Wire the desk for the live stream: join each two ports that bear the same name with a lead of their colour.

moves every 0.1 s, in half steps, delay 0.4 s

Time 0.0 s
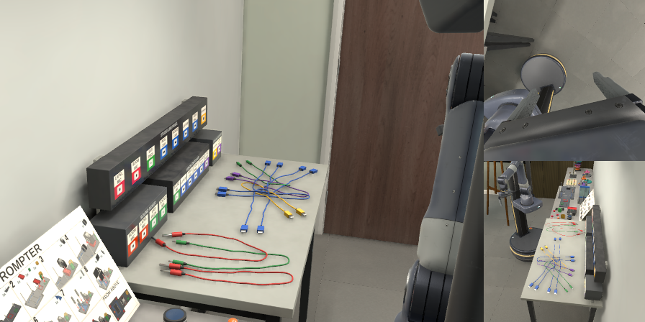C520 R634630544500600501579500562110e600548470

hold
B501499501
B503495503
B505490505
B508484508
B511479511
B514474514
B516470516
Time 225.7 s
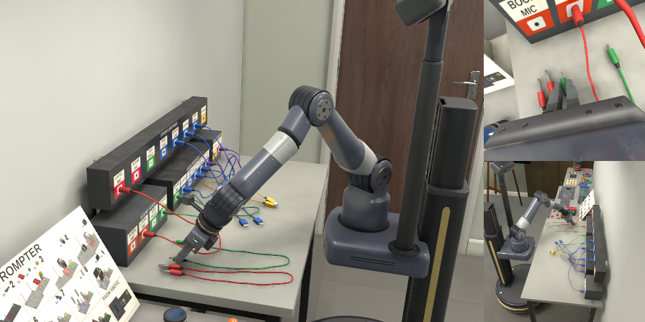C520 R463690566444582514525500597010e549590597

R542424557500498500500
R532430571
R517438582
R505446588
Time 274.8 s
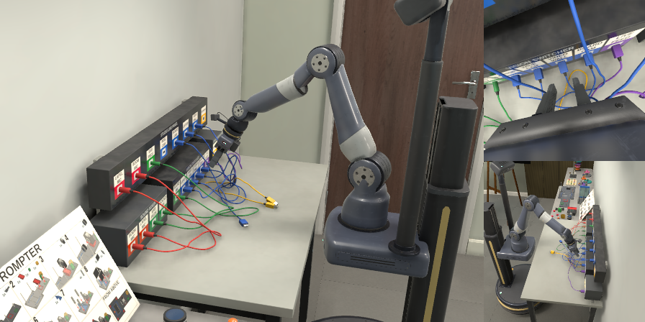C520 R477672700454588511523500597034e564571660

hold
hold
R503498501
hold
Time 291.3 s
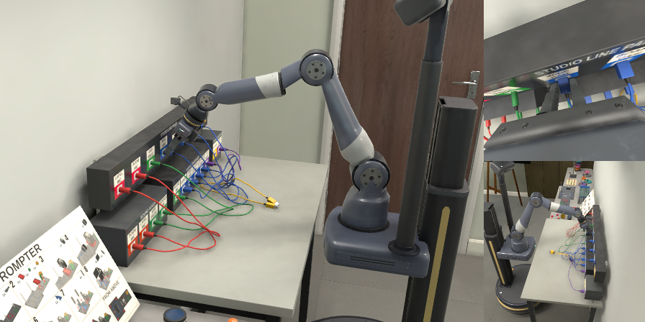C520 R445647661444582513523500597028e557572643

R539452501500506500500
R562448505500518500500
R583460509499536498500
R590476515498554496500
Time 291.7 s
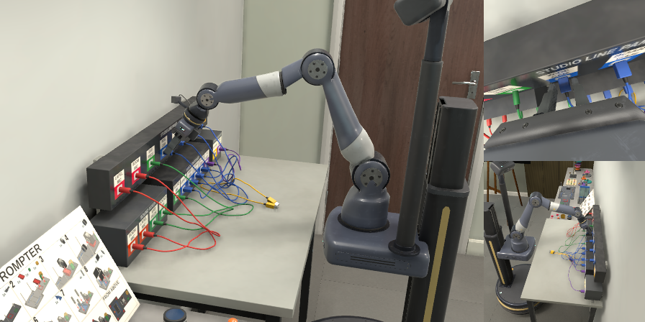C520 R445645661444582513523500597031e558572643

R585488517497566495500
R582496517497574495500
R579500516497576495500
R580502518495580496500
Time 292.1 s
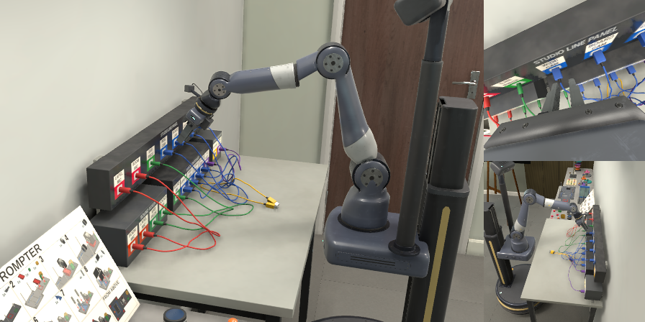C520 R458636662447582521537500593020e570566641

R579506516495578496500
R578512514496578497500
R577518512495578498500
R575524512493576499500
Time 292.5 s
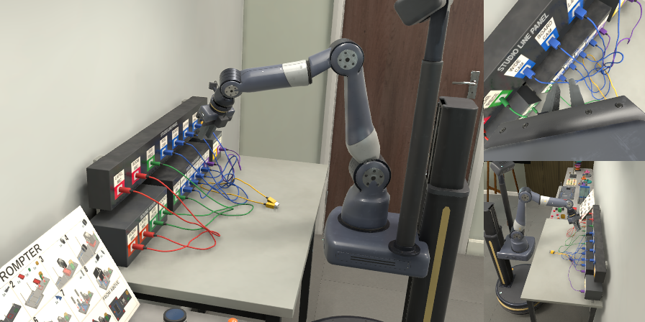C520 R475634665466585541578501562020e577563639

R575532512493578499500
R568538508496576500500
R563544507496576502500
R559550504495576503500
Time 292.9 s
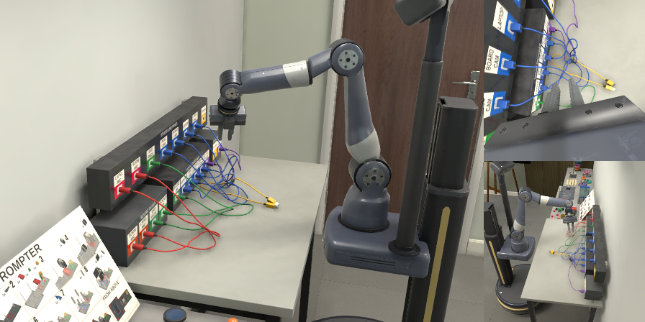C520 R492637669495587549600501508020e576563638

R554556502495576503500
R546560500496576505500
R540562498497576506500
R537568496498576505500
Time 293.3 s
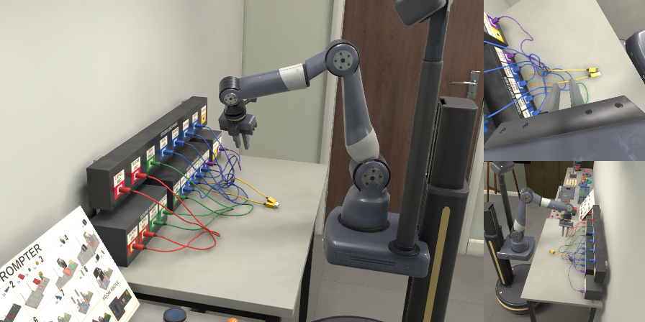C520 R507645671521589540588501452020e574564640

R532574496498574505500
R528578496498566505500
R520580496500550504500
R516574496500532504500
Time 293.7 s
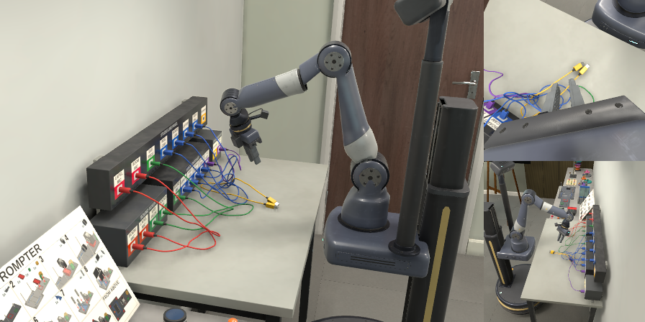C520 R517658671536591519547500412020e570566645

R512562498501516502500
R511546499501506502500
R506528499
R504516500
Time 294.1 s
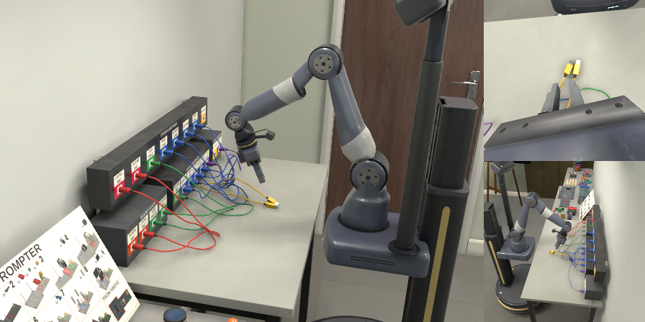C520 R523676670538593500500500400020e564569650

hold
hold
hold
hold
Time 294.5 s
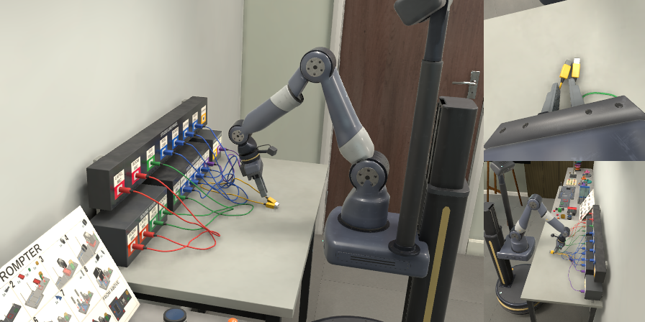C520 R525686670537593497492500400020e560572653

hold
R502498504500500500506
R504500507
R507502512
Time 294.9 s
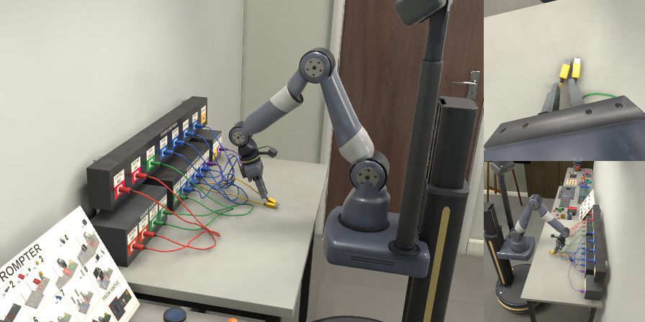C520 R525687670536593497492500400020e559572653

R509506516
R508512514
R506518511
R504518507
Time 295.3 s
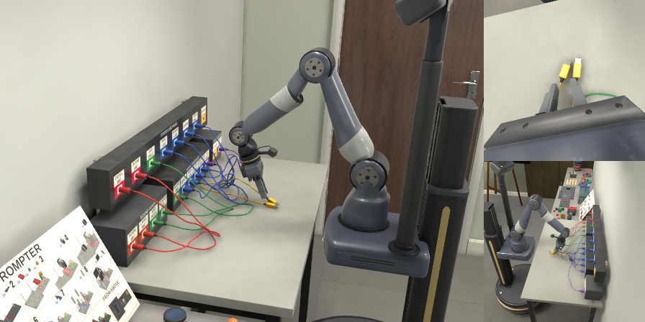C520 R525687671537593497492500400026e559572653

R502514504
R501510502
R500506500
hold
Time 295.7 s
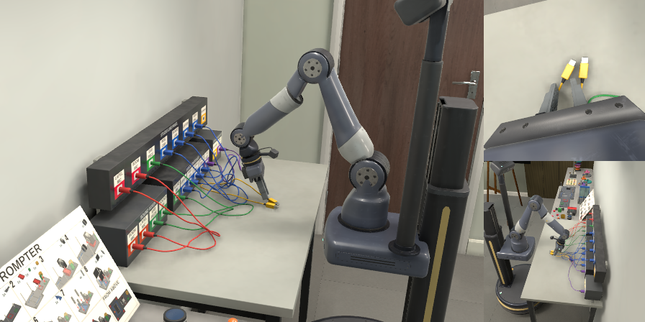C520 R526690674537593497492500400026e558573655

hold
R502500499497500499474
hold
R503500501500500500500
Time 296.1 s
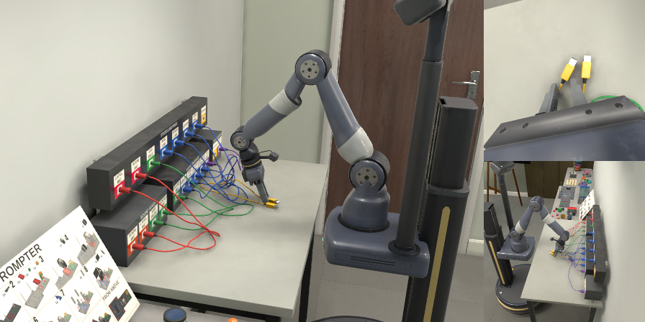C520 R526693674537593497492500400026e557574656

hold
hold
hold
hold
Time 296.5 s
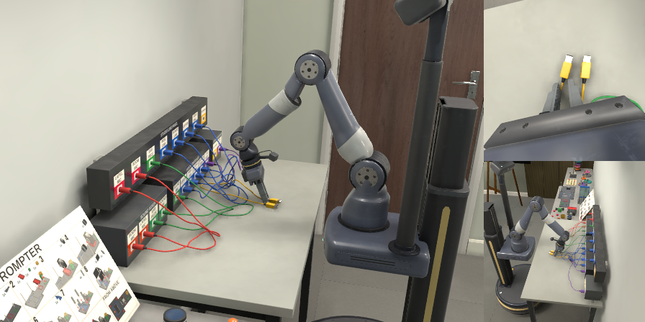C520 R526693674537593497492499400017e557574656

hold
R500500500500500500520
hold
hold
hold
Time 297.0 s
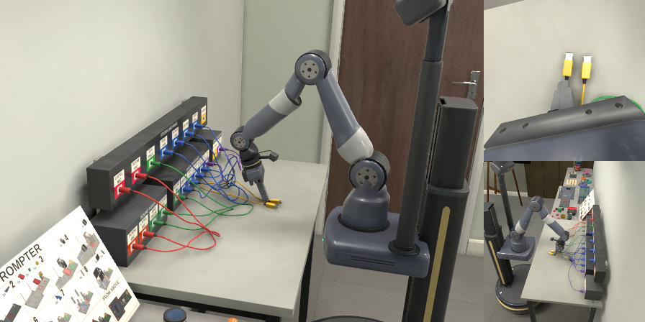C520 R527693674537593497492500400000e557574656

hold
hold
R500498500
R498490501
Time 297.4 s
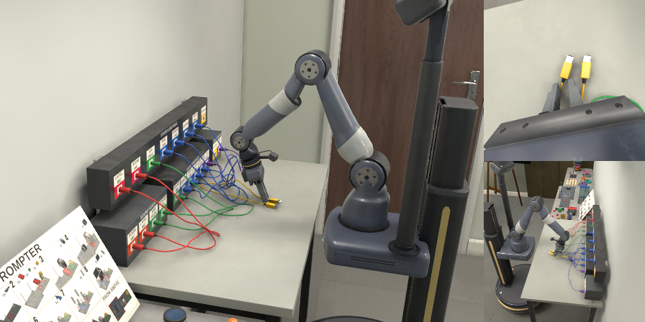C520 R526693674537593497492500400020e557574656

R496482500
R494476501
R492478502
R494482501
R497488499
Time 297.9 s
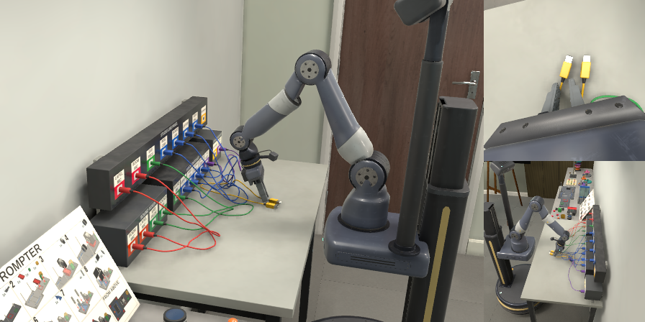C520 R526692674537593497492500400020e557574656

hold
hold
hold
hold
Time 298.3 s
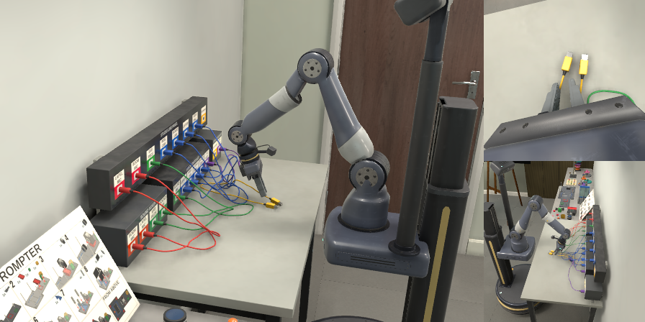C520 R525687674537593497492500400020e559573655

hold
R506500499500500500509
R511500496
R522500490500504500500
R529502486501508502500
R527502487501508502500
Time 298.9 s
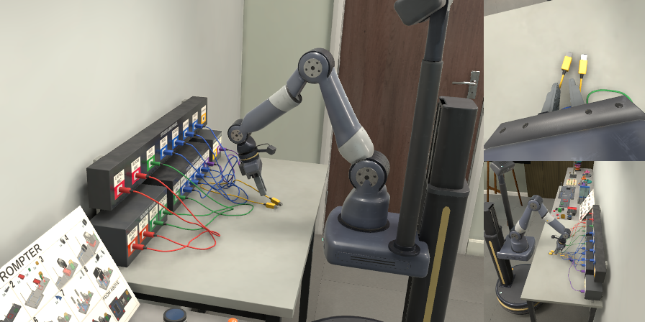C520 R524687674537593497492500400021e559573655

R524500489500508500500
R516500491
R511500494
R505500497
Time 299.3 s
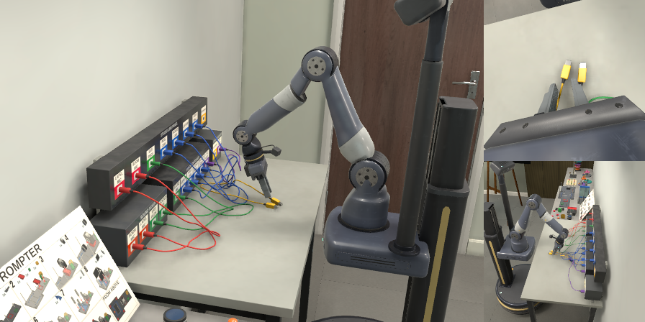C520 R529687672536593496489500401029e561571654

hold
hold
hold
hold
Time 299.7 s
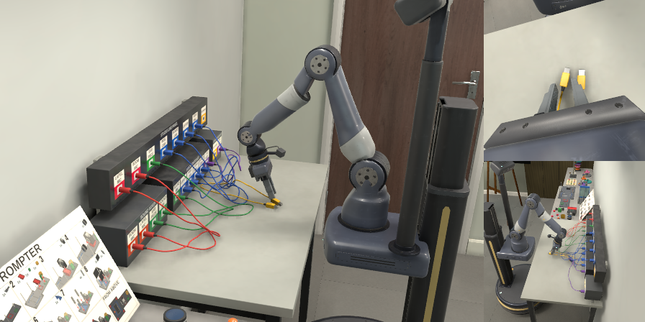C520 R532687670536593495486500401029e563570653

R505506502500502500500
R511512503
R510516501498502501500
R504516500
R502514499
R502510499
R501508502
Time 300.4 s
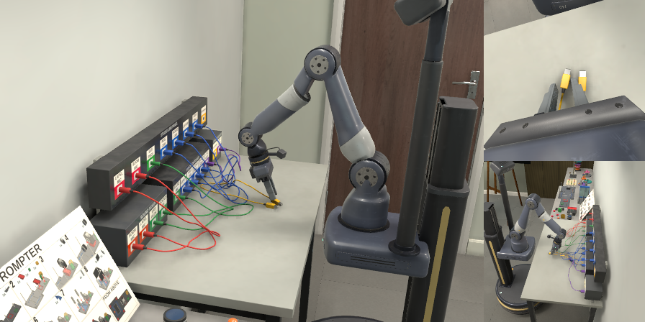C520 R533689670537593495485500401029e563570654

R502506504500500500471
R504502503
R504500503
R503500501
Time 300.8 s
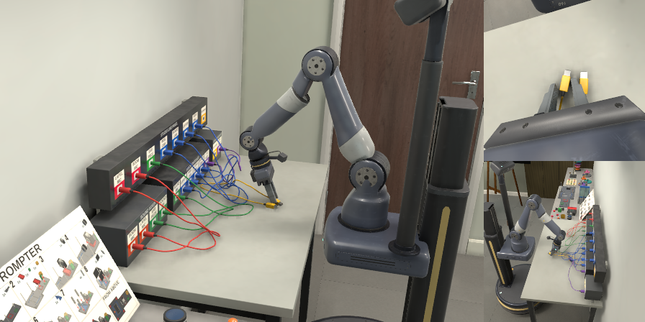C520 R534692670536593494485499401029e561571655

hold
hold
hold
hold
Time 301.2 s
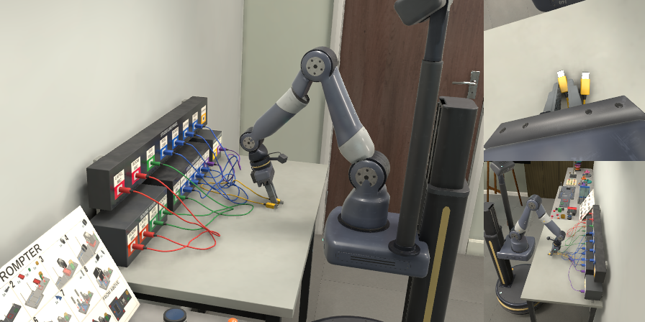C520 R534693671536593494485499401015e561572655

R506492506502500504500
R510484515502500508500
R515472531502494512500
R517462548501484515500
R518460563501468513500
R520464574500450512500
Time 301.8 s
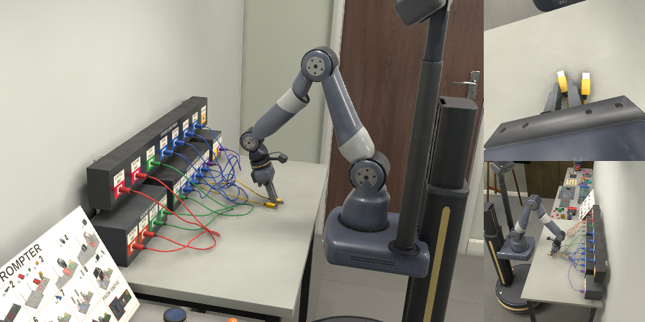C520 R534692671535593494485500401014e562571655

R516474575499436507500
R512480576500426504500
R507484576501422502500
R503486576500420500500
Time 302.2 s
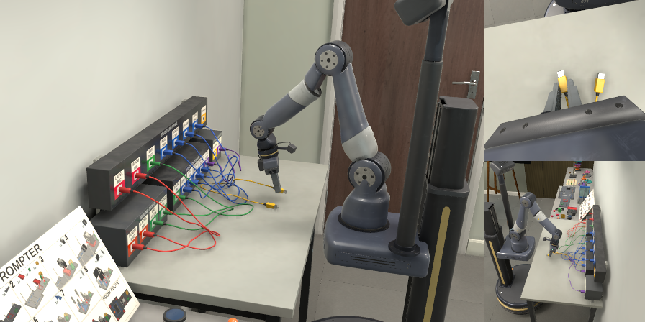C520 R538685681526597499498499400014e573566655

R496488575501422497500
R489490576503422496500
R482494576505422497500
R477496574508420498500
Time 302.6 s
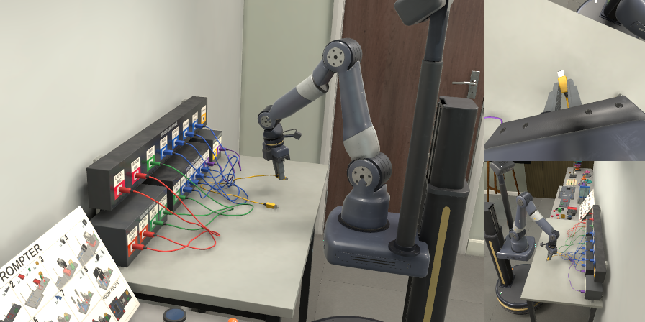C520 R540680698519598511549500413014e578565656

R470496571508420498500
R465498569511420499500
R460500565513424499500
R460500561515426503500
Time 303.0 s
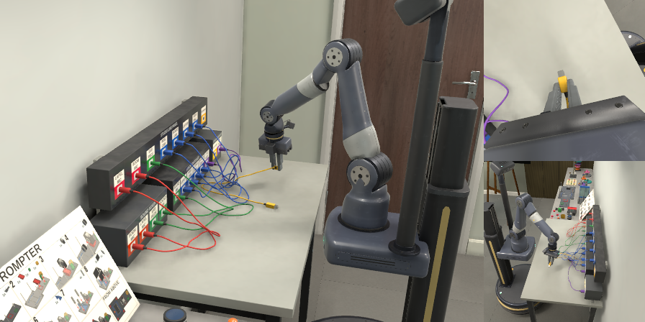C520 R537678715512597522589500455014e578566660

R460500556515428506500
R462500551515434506500
R461500546514442508500
R460500544514448508500
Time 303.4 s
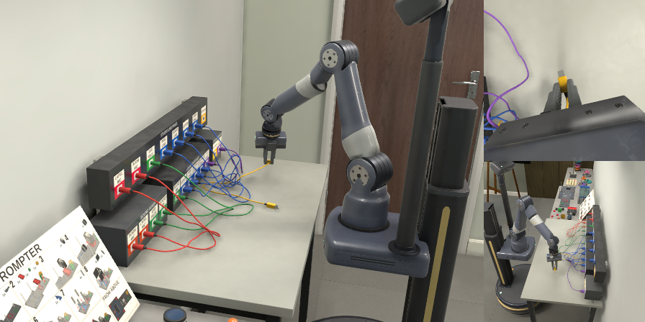C520 R530678730496594533599500512014e577568665

R460500543513456511500
R459500541511466512500
R459500538511476512500
R464500531510484510500
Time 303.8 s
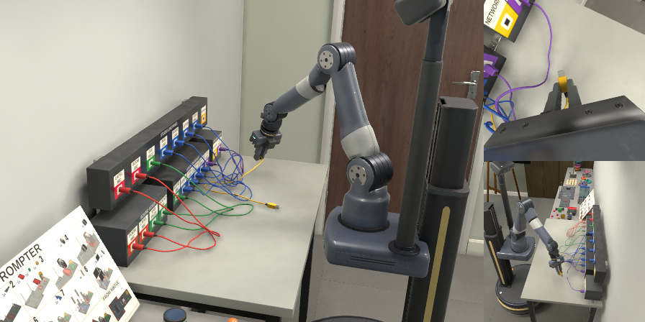C520 R521678741475590536582500557014e576570671

R475500521508492507500
R486498512506498506500
R493498504
hold
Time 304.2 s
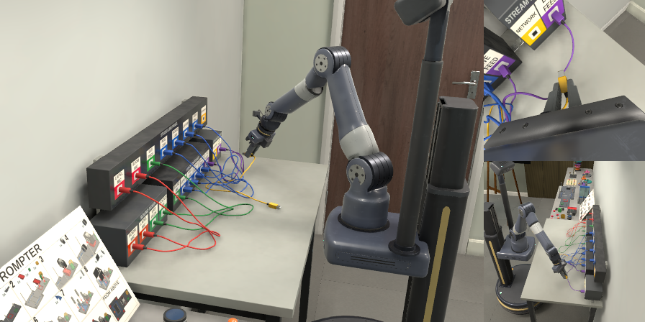C520 R511678750458584535565500576014e574574678

hold
hold
hold
hold
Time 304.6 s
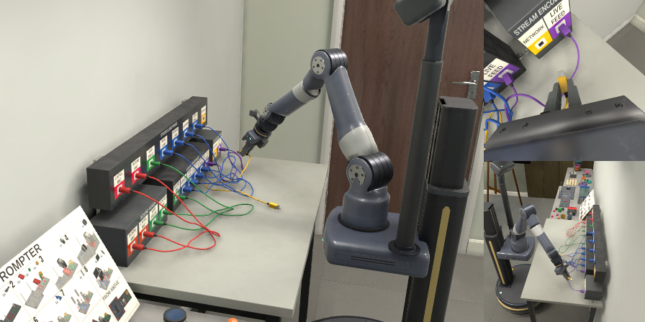C520 R507678753454581537562500578014e572576680

R499498498
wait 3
R494500506500496500500
R484502513500488500500
R473506522501474502500
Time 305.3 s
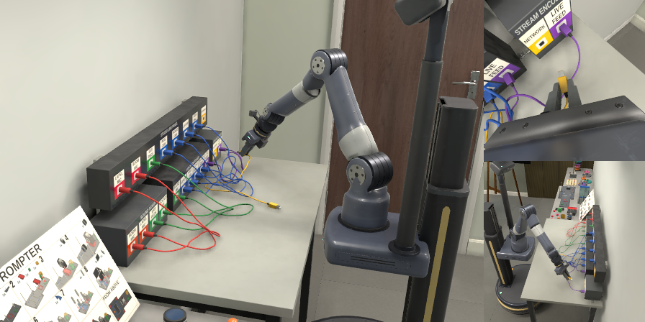C520 R507678753454581537562500578014e572576680

R464508526501460502500
R454510528501450502500
R451512527501450502500
R451514522501466502500
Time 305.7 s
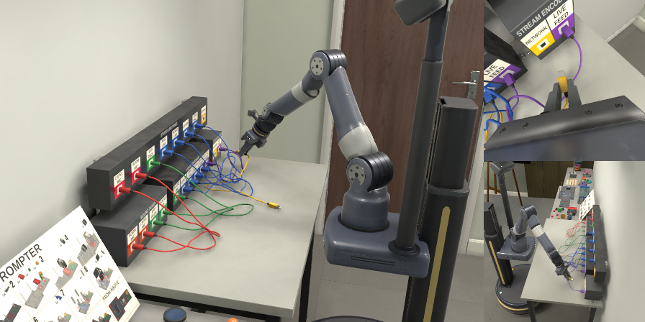C520 R505679754452581535559500581014e571577682

R457512517
R466510509
R482506505
R492502502
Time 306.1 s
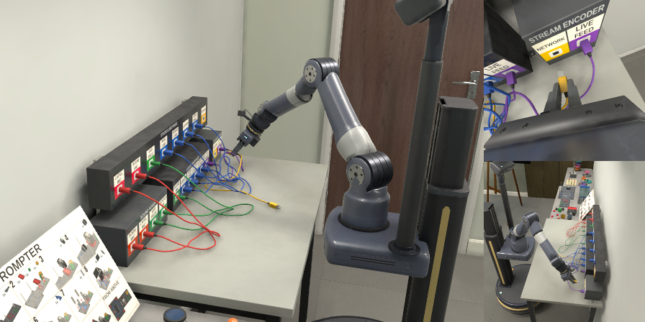C520 R496681760443580517528500596014e568586692

hold
hold
hold
hold
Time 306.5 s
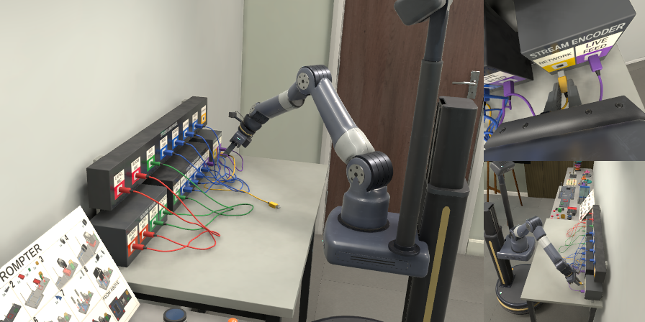C520 R488684762442580514523500597014e563592695

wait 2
R498496501501498497500
R495496503502498495500
R493498504500500496500
R490498503
R488498502
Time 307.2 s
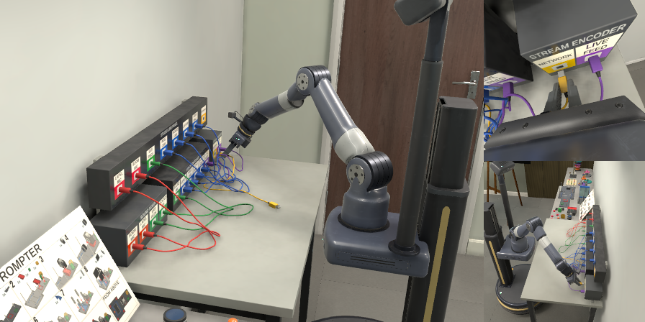C520 R488684763442580514523500597014e563592695

R485498501
R484498504
R484498504501500502500
R482498505502500504500
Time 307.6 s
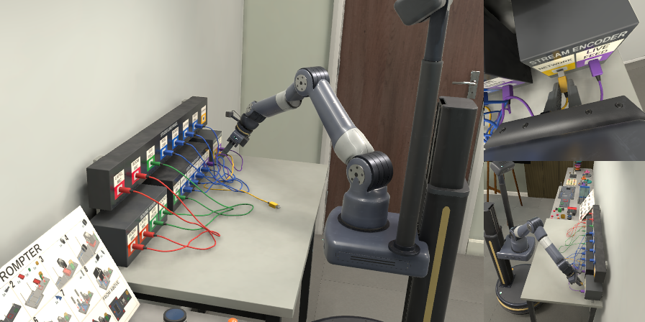C520 R486683763444582514523499597014e562593696

R481498506503500505500
R476498506
R471498509502500508500
R471498509
